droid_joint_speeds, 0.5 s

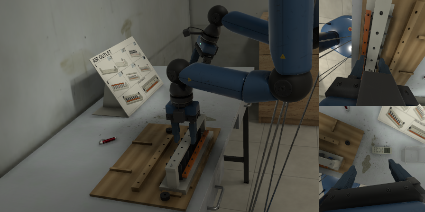R joints 2 -18 128 0 -85 146, 407 -225 217, 42 -1 -91, 48 -85 23, 94. L joints -18 -10 105 1 -94 107, 358 124 104, 0 -1 -100, 100 -1 0, 44. Torso joints 788. Base. Camera 40 1060 645, 36 -85 -39, -93 -34 -10

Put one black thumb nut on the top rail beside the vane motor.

[0.00, 0.00, 0.00, 0.00, 0.00, 0.00, 0.00, -0.23, 0.20, -0.13, 0.01, 0.07, -0.96, 0.54, 0.000, 0.000, 0.000, 0.000]
